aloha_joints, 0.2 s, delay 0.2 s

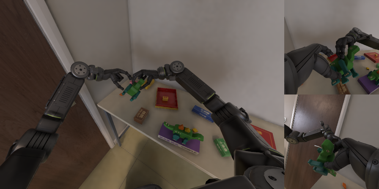R joints 53 41 -42 87 126 -60 -34, 536 -83 258, -21 71 -68, 45 68 58, 34, tips 13 16 104, 20 62 105, 6 63 105, -9 34 48, -18 34 43. L joints 56 19 -36 83 89 -69 13, 558 -29 263, -37 -64 -67, -76 63 -18, 63, tips 13 -2 104, 20 -77 106, 6 -77 105, -8 -33 57, -18 -32 51. Torso joints 762. Base. Camera 135 -19 586, 70 -15 -70, -21 -98 0
[0.986, 0.323, -0.635, 1.448, 1.548, -1.203, 0.233, 0.78, 0.013, -0.002, 0.104, 0.020, -0.077, 0.106, 0.006, -0.077, 0.105, -0.008, -0.033, 0.057, -0.018, -0.032, 0.051, 0.927, 0.710, -0.739, 1.524, 2.197, -1.051, -0.600, 0.42, 0.013, 0.016, 0.104, 0.020, 0.062, 0.105, 0.006, 0.063, 0.105, -0.009, 0.034, 0.048, -0.018, 0.034, 0.043, 0.762, 0.000, 0.000, 0.000]

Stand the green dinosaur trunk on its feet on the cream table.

[0.987, 0.575, -0.659, 1.629, 1.577, -1.160, 0.255, 0.78, 0.013, -0.001, 0.105, 0.020, -0.077, 0.106, 0.006, -0.078, 0.105, -0.008, -0.034, 0.056, -0.018, -0.032, 0.051, 0.974, 0.712, -0.796, 1.543, 2.048, -1.007, -0.639, 0.23, 0.017, 0.053, 0.089, 0.018, 0.043, 0.100, 0.005, 0.044, 0.098, -0.009, 0.035, 0.047, -0.018, 0.034, 0.043, 0.763, 0.000, 0.000, 0.000]
